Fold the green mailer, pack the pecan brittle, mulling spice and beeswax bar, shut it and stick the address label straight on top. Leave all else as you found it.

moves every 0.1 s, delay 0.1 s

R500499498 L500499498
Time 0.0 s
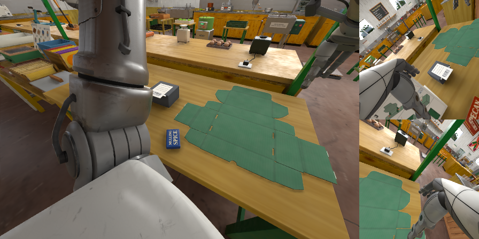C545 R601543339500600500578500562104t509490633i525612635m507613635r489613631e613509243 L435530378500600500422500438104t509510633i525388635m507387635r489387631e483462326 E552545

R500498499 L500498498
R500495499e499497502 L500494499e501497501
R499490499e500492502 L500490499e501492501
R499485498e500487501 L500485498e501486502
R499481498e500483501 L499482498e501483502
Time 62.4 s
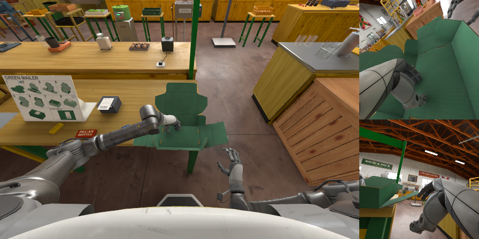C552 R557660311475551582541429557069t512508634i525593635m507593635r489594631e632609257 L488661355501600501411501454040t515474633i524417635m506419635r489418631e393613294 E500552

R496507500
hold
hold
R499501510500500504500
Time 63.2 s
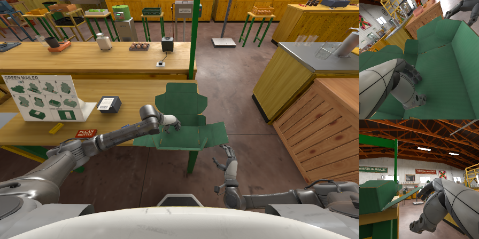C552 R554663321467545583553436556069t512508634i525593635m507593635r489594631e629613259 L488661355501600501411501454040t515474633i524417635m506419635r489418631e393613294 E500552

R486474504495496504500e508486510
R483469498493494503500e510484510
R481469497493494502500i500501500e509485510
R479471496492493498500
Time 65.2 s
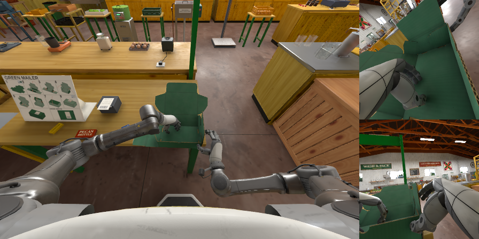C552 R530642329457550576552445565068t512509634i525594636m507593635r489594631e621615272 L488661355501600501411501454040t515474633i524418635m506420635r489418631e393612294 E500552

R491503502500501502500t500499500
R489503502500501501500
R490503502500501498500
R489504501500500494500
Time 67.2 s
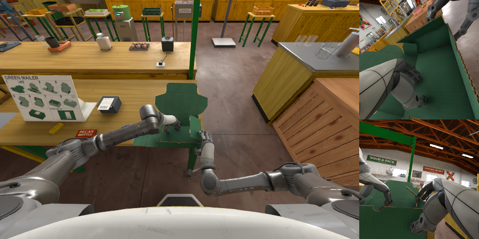C552 R524647330472559576538434565071t511507634i526594635m506594635r489594631e613621275 L488660354500600500412500453044t514479634i525418635m506418635r489418631e393612294 E500552

Rt500502500i499495500r500498500 L506457508500490500500
Rt500507500m500498500r500495500 L507451510500489500500
Rt500506500 L508454513500488500500
Rt500506500 L510461519500488500500
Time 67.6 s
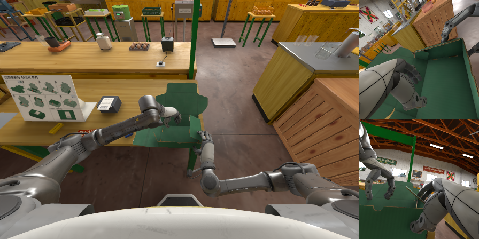C552 R524647330472559576538434565069t512509634i526595635m506594635r489590631e613621275 L490642359500600500420500440045t514479634i525418635m506419636r489418631e396608300 E500552

Rt500505500 L513470526500488500500
R501502500500500500500t500504500 L515477535501488500500
Rt500504500 L516482541502487500500
Rt500505500 L517485543502487499500
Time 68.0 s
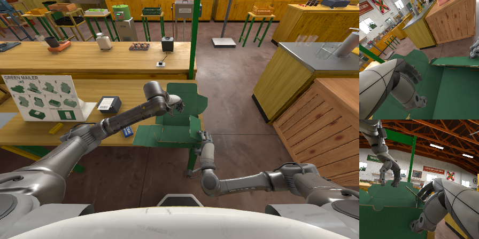C552 R524647329472559576538434565069t512509634i526595635m506594635r489589631e613621275 L496632372500600500432500427045t514479634i525418635m506419636r489418631e406605310 E500552

Rt499504500i499495500 L518485543502488499500
Rt499503500 L517485542502488500500
Rt499502500i499496500 L517485542502487500500
Rt499502500 L517485543502487499500
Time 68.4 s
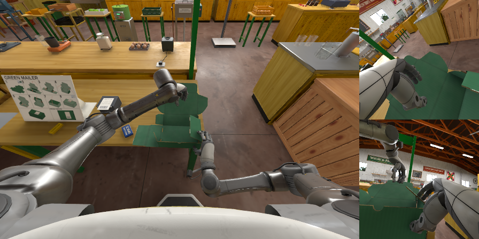C552 R524647329472559576538434565070t512509634i526595635m506594635r489589631e613621275 L503626390501600501446502416045t514479634i525418635m506419636r489418631e420599318 E500552

Rt499502500 L517485543502487499500
Rt499503500i499495501 L517485543502488499500
Rt499503500 L517485543503488500500
Rt499504500i499494500 L517484543503487500500
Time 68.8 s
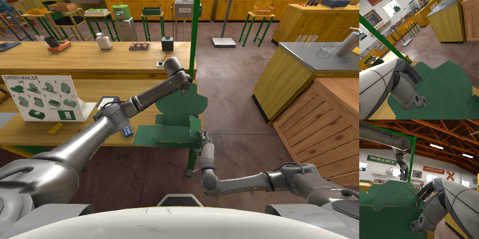C552 R523647329472559576538434565070t512508634i526596636m506594635r489589631e613621274 L511619408501600503462503408045t514479634i525418635m506419636r489418631e436591326 E500552

Rt499505500i499493500 L514487536502489500500
Rt499505500 L507492520502494500500
R500502500t499505500i499495500
Rt499505500
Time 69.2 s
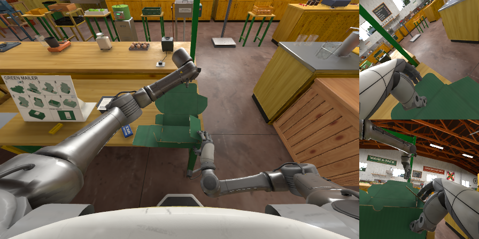C552 R523647329471559576538434565069t512509634i526595635m506594635r489589631e612621274 L514616418501600504472504404045t514479634i525418635m506419636r489418631e446584328 E500552

Rt499504500 L498500499
Rt499503500 L500503503
Rt499503500 L500509511
Rt499503500 L499514518
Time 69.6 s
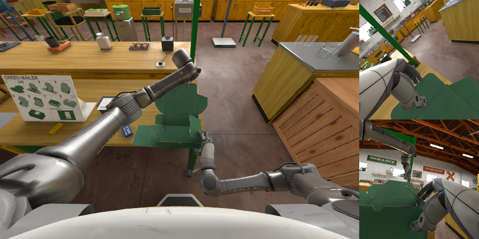C552 R523647329472559576538434565069t512509634i526595635m506594635r489589631e613621274 L515618420501600505471505404045t514479634i525418635m506419636r489418631e448584329 E500552

Rt499502500 L499517521
Rt499502500 L499518518
Rt499503500 L499517511
Rt499504500 L498515501
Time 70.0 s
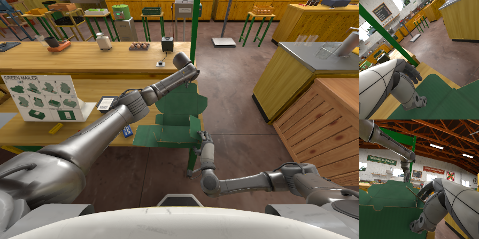C552 R523647329472559576538434565070t512509634i526595635m506594635r489589631e613621274 L515624427501600504471504404045t514479634i525418635m506419636r489418631e454581329 E500552

Rt499504500 L498508489
Rt499504500 L498496479e478513497
Rt499504500 L497479472
Rt499503500 L497467469
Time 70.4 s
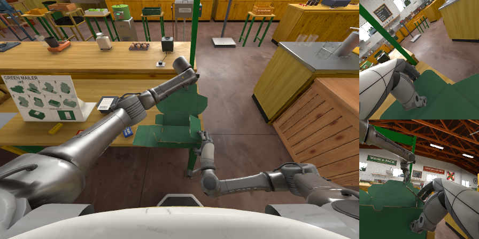C552 R523647329472559576538434565070t512509634i526595635m506594635r489589631e613621274 L514624421501600506472506404046t514479634i525416635m506419636r489418631e448586327 E500552

Rt499503500 L498462465
Rt499503500 L498462462499500500500
Rt499503500 L498463460i500504501
Rt499503500 L498466458
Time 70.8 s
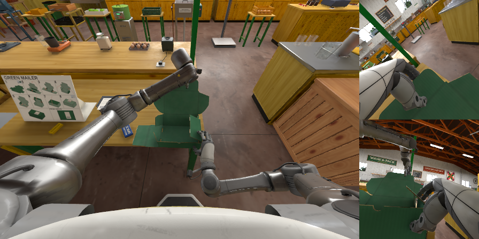C552 R523647329471559576538434565070t512509634i526595635m506594635r489589631e613621274 L514610408502600506472506404046t514479634i525417635m506419636r489418631e441587327 E500552

Rt498503500 L497469456t500501500i500503500
Rt498503500 L497472454i500503500e489501499
Rt498503500 L497475453e491501499
Rt498504500i499494501 L497478451e494503498
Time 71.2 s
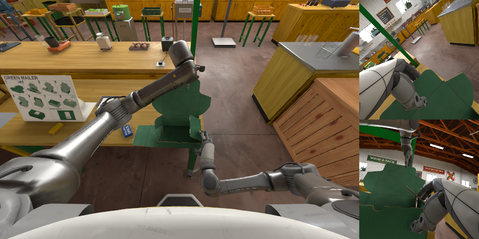C552 R523647329471559576538434565070t512509634i526595635m506594635r489589631e613621274 L513597388502600506472506404045t514480634i525419636m506419636r489418631e434589326 E500552

Rt498504500 L497482449i500501499e497506497
Rt498505500i499493500 L498486449e499507496
Rt498504500 L498490452e496501499
Rt498504500 L498492456i501500500e489491504
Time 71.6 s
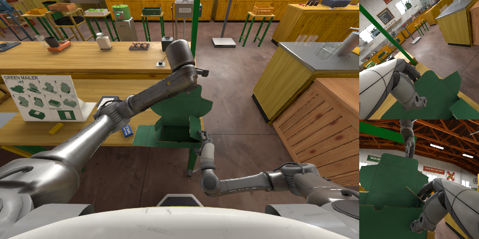C552 R523647329471559576538434565069t512509634i526594635m506594635r489589631e613621275 L512591368502600506472506404045t514480634i525420635m506419636r489418631e432592325 E500552

Rt498505500i499495500 L498495462e484482507
Rt498505499 L498497471i500499500e485481507
Rt498505499 L498499484e492488504
Rt498505500 L499500494e497496502
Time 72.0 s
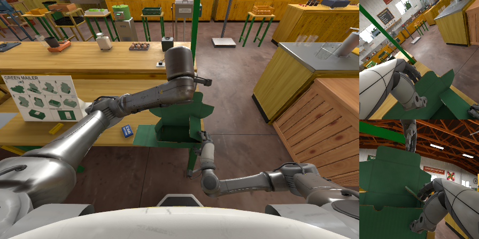C552 R523647329472559576538434565068t512509634i526594635m506594635r489589631e613621275 L512590356501600506472506404046t514480634i525418635m506419636r489418631e427586327 E500552

Rt498502500i499496500
Rt498501500i499497500m500499500
R501502500499500497500t498504500i499495500m500498500
R502502501498500490500t498505500
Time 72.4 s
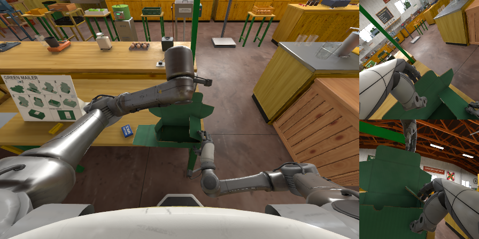C552 R523647329472559576537434565069t512509634i526595635m506594635r489589631e613620275 L512590356501600505472505404046t514480634i525418635m506419636r489418631e427586327 E500552

R503502502497499484500t498505500e500494510 Li500502500
R504502503496499482500t498504500
R503504502495499481500t498503500
R502505501494499481500t497502500i500494501 Li499501500
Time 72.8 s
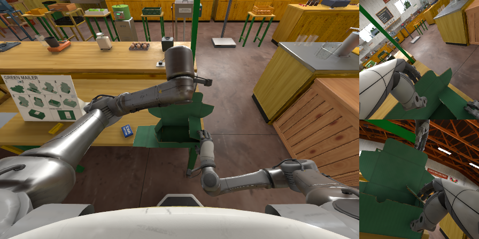C552 R525647330486568572520431569066t512511634i525595635m506593635r489589631e612619278 L512590356501600505472505404046t514480634i525419635m506419636r489418631e427586327 E500552

R501506500495499483500t497502500e495497510
R501507500497500486500t497504499i500492500m500496500r500499500e495498509
R502507500498500491500t497503499r500497500 Li500501500
Rt497503500
